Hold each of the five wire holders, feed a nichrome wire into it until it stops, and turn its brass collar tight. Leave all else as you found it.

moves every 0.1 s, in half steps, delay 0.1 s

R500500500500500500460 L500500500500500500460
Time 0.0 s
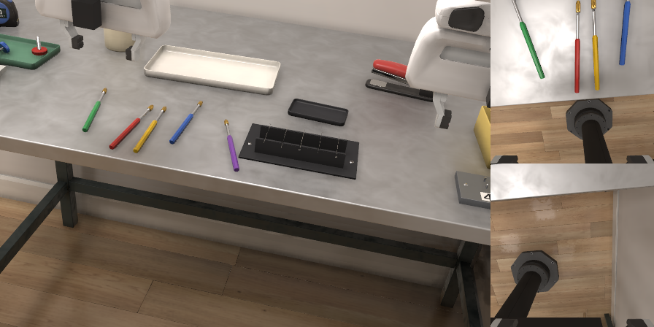C534 R577576389500600500596500471080e543484282 L457587451500600500596500471080e390495359

R495504507500500500460 L497508503500498500460
R487510516503500499460 L492520508500492500460
R473522534505498498460 L481542518500486500500
R458534554507496499460 L470562529500482500463
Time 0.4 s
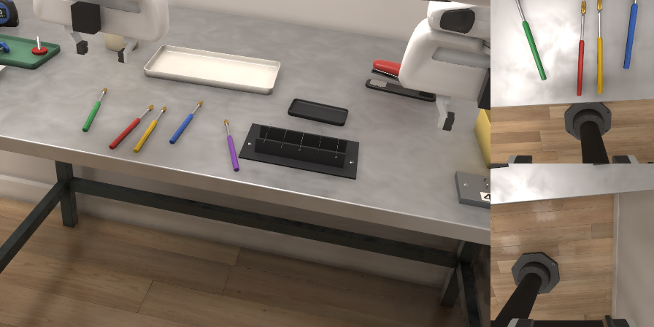C534 R575577392501600501596500471046e543484283 L455590452500600500597500475048e390496360

R448542567507496499500 L463580536500480500500
R445544573510498498500 L460588537500480500500
R445544573510498498500 L467586532500480500500
R443546574510496498500 L474584526500482500500
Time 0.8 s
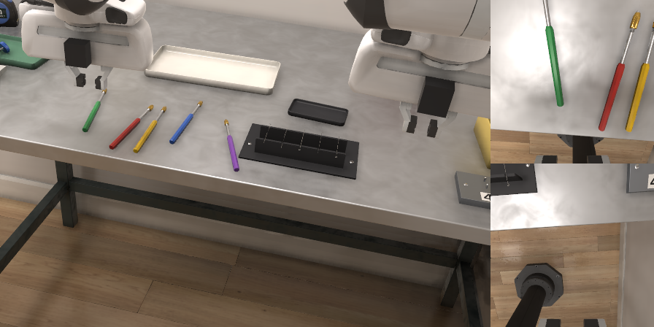C534 R564586407502600507596500473017e544486294 L447608460500600499600500490022e392501368

R443548574510496498500 L485568515500488500500
R443546574510496498500 L494542504
R443546574510496498500 L500520500503500499500
R441544573512496498500
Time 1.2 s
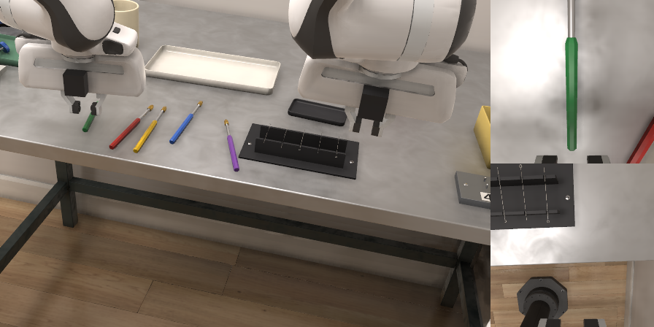C534 R553596421503599512597500476017e545493309 L444620463500600499600500498022e394508374

R443546574512496498500
R445550573510496498500 L500500500
R452554562510498498500
R463558545509498499500
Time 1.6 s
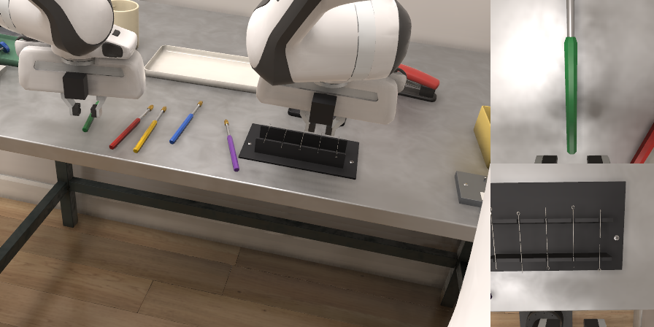C534 R538608439504598519598500478017e543503324 L444621463500600500600500498022e395508375

R480550526507498499500
R495534513
R498514504
R502504501
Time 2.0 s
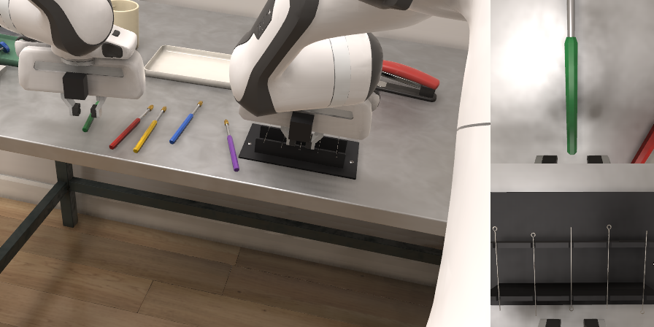C534 R534617444505597522598500479017e540511332 L444621463500600500600500498022e395508375

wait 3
R500500500
R500500500500500500493
R500504500 L500506500
R500510500 L500514500
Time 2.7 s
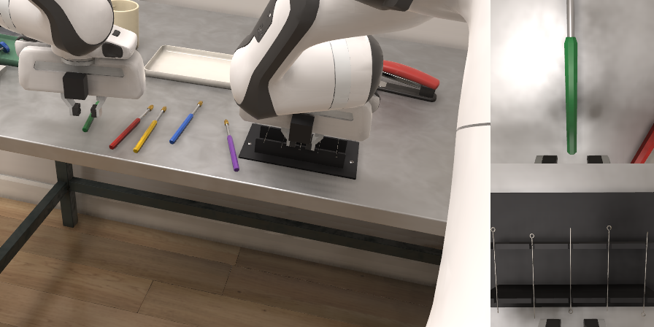C534 R535617444505597523598500479017e540511332 L444621463500600500600500498022e395508375

R497518501 L499524502
R497522501 L499528502
R498520499 L500520500
R500512500 L500510500
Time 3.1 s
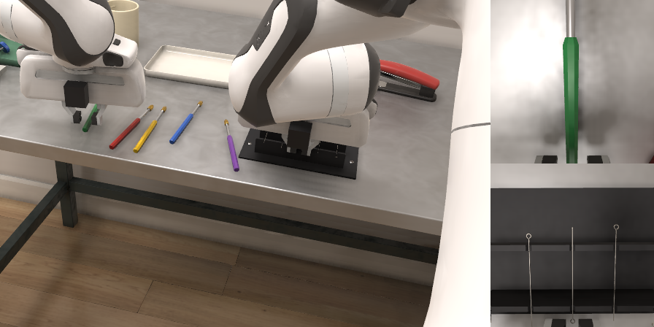C534 R534620444505597523598500479009e540512333 L444625463500600500600500498022e396510376

L500502500
hold
hold
hold
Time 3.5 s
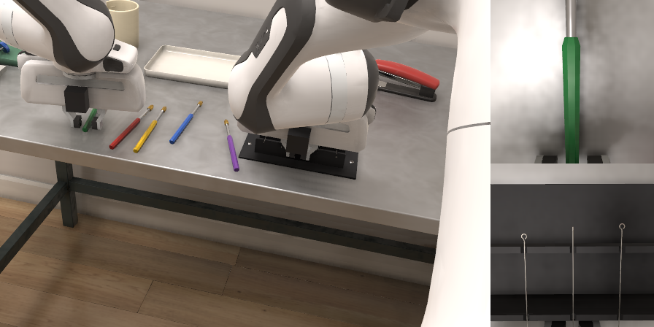C534 R534622444505597523598500479009e540513334 L444627463500600500600500498022e396511377

L501500498
L500500496500498500500
R501500498
L499500497
hold
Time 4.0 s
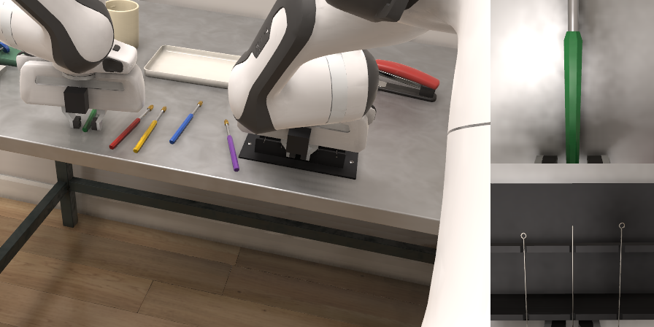C534 R534622444505597523598500479009e540513334 L444627462500600500600500499022e396510377

hold
R500500500500500500497 L502500501500500500478
hold
hold
hold
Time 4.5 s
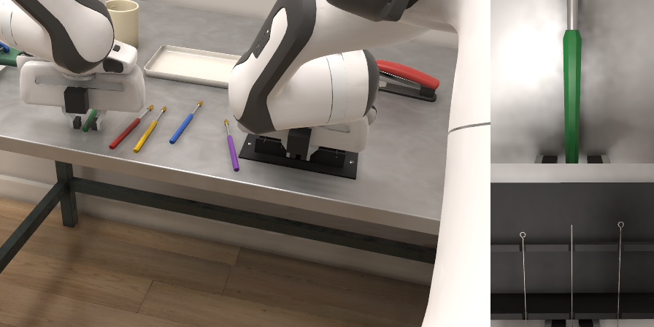C534 R534622444505597523598500479008e540513334 L444627462500600500600500499020e396510377

hold
hold
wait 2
R500496500 L500490500
R500490500 L500478500
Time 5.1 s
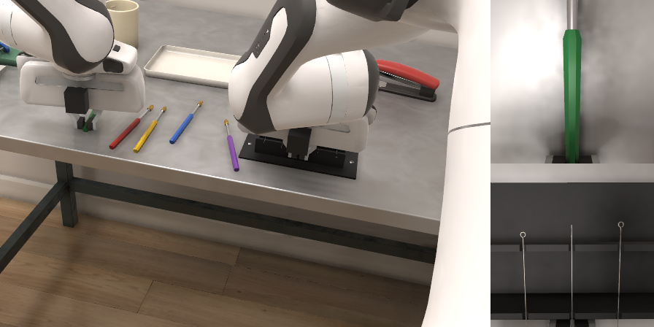C534 R534622444505597523598500479003e540513334 L444627462500600500600500499008e396510377

R500480500 L502460496499504497500
R500470500 L505448489495508496500
R498462499500494500500 L511434474491514490500
R497460497500486500500 L518432458487522484500
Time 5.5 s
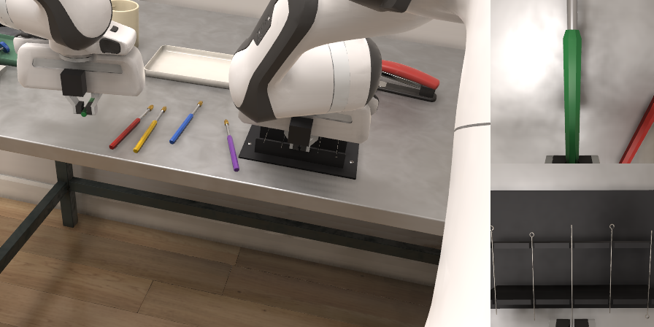C534 R534617444505597523598500480003e540511332 L445617460503600498600497494008e394506373

R498462490500476500500 L520436448487524479500
R497468488500466500500 L524444443485526479500
R495478487500464500500 L525460441483526480500
R495486487497464501500 L525478441483526480500
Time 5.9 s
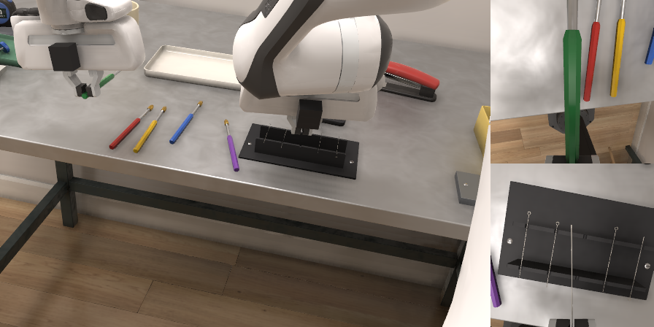C534 R533609442500597524600499501003e543506328 L450604448517598487595480476008e387498366

R493490486497464501500 L525490441483526480500
R495492487500464500500 L526492439483526478500
R493494486500464500500 L524492438483528478500
R494492484499464502500 L523492440484526480500
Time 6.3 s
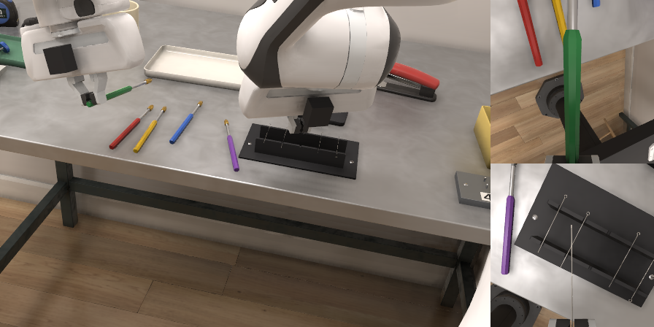C534 R532607439494597522595499530003e546504325 L456601435528591470584462460008e385495363

R495492485499466502500 L525492441484526480500
R495494485500466500500 L526494439483528478500
R493492486500464500500 L523494440483526478500
R493492486499464502500 L523492440484526480500
